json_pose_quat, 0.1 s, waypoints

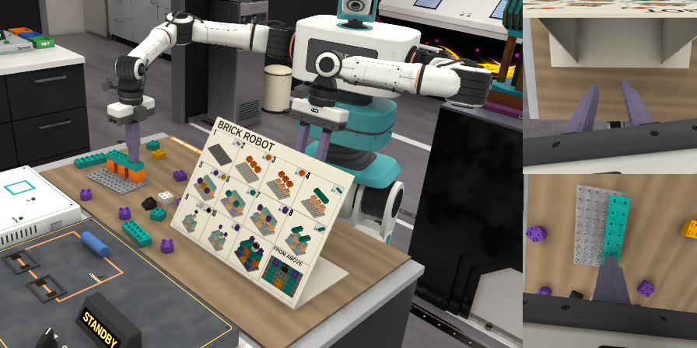R 488 -449 89, 0 0 -100, -99 11 0, 0. L 451 70 187, 21 -2 -98, -9 -100 0, 41. Base. Camera 1528 541 748, -79 -43 -44, -51 86 6
{"right": {"position": [0.488, -0.449, 0.089], "rotation": [0.002, 0.666, -0.746, -0.001], "gripper": 0.000}, "left": {"position": [0.451, 0.070, 0.187], "rotation": [0.006, 0.993, -0.046, 0.104], "gripper": 0.041}, "base": [0.000, 0.000, 0.000]}

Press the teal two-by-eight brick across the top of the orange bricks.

{"right": {"position": [0.479, -0.440, 0.109], "rotation": [0.007, 0.712, -0.702, 0.006], "gripper": 0.001}, "left": {"rotation": [0.006, 0.993, -0.049, 0.104]}}
